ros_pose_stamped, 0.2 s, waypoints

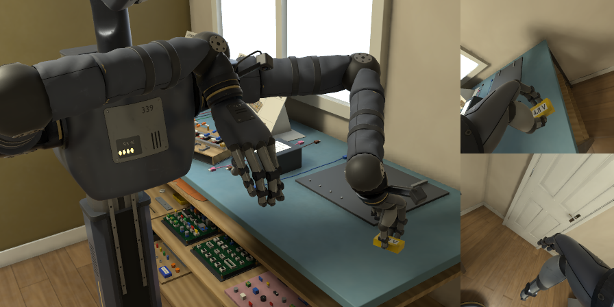R 435 73 1168, 0 0 -100, 100 0 0, 96, tips 15 -12 123, 21 106 124, 4 106 125, -13 107 122, -28 104 102. L 420 431 913, 0 0 -100, 27 -96 0, 26, tips 16 -26 124, 24 -67 126, 6 -67 125, -10 -43 56, -22 -42 51. Base. Camera 1060 -345 1544, -79 47 -40, 53 85 -5
right_pose: {position: {x: 0.4352, y: 0.0731, z: 1.1678}, orientation: {x: -0.707, y: -0.707, z: 0.000, w: 0.000}}
right_gripper: {position: 0.0960}
right_thumb: {thumb_x: 0.0149, thumb_y: -0.0121, thumb_z: 0.1231}
right_index: {index_x: 0.0211, index_y: 0.1057, index_z: 0.1242}
right_middle: {middle_x: 0.0039, middle_y: 0.1063, middle_z: 0.1253}
right_ring: {ring_x: -0.0126, ring_y: 0.1067, ring_z: 0.1216}
right_little: {little_x: -0.0282, little_y: 0.1044, little_z: 0.1022}
left_pose: {position: {x: 0.4196, y: 0.4315, z: 0.9135}, orientation: {x: 0.990, y: 0.139, z: 0.002, w: 0.001}}
left_gripper: {position: 0.0265}
left_thumb: {thumb_x: 0.0156, thumb_y: -0.0256, thumb_z: 0.1245}
left_index: {index_x: 0.0239, index_y: -0.0667, index_z: 0.1258}
left_middle: {middle_x: 0.0061, middle_y: -0.0673, middle_z: 0.1251}
left_ring: {ring_x: -0.0105, ring_y: -0.0429, ring_z: 0.0560}
left_little: {little_x: -0.0221, little_y: -0.0421, little_z: 0.0507}
base: {forward: 0.0000, left: 0.0000, turn_left: 0.000}

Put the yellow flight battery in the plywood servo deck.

right_pose: {position: {x: 0.4348, y: 0.0731, z: 1.1679}, orientation: {x: -0.707, y: -0.707, z: 0.000, w: 0.000}}
right_thumb: {thumb_x: 0.0149, thumb_y: -0.0120, thumb_z: 0.1231}
left_pose: {position: {x: 0.4195, y: 0.4317, z: 0.9138}, orientation: {x: 0.990, y: 0.139, z: 0.002, w: 0.001}}
left_gripper: {position: 0.0115}
left_thumb: {thumb_x: 0.0170, thumb_y: -0.0387, thumb_z: 0.1214}
left_index: {index_x: 0.0228, index_y: -0.0599, index_z: 0.1245}
left_middle: {middle_x: 0.0065, middle_y: -0.0630, middle_z: 0.1231}
left_ring: {ring_x: -0.0103, ring_y: -0.0428, ring_z: 0.0559}
left_little: {little_x: -0.0215, little_y: -0.0413, little_z: 0.0514}
base: {forward: -0.0075, left: 0.0000, turn_left: 0.000}
